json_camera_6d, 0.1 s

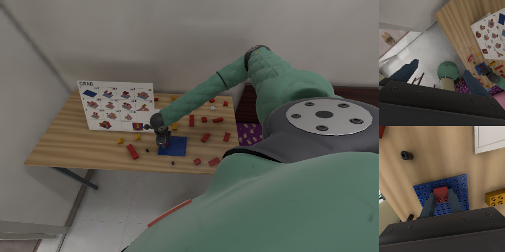R -143 101 915, -1 58 82, 6 -82 58, 30. L -675 -65 332, 0 58 81, 78 -51 37, 110. Head -39 54. Camera 1551, 1 -58 -82
{"right": {"position": [-0.143, 0.101, 0.915], "rotation": [-0.998, -0.054, 0.031, 0.062, -0.815, 0.576], "gripper": 0.030}, "left": {"position": [-0.675, -0.065, 0.332], "rotation": [-0.631, -0.634, 0.448, 0.776, -0.512, 0.368], "gripper": 0.110}, "head": [-0.683, 0.949]}

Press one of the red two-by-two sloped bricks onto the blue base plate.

{"right": {"position": [-0.143, 0.101, 0.916], "rotation": [-0.998, -0.052, 0.034, 0.062, -0.816, 0.575], "gripper": 0.001}, "left": {"position": [-0.675, -0.065, 0.331], "rotation": [-0.631, -0.634, 0.447, 0.776, -0.511, 0.369], "gripper": 0.110}, "head": [-0.681, 0.949]}
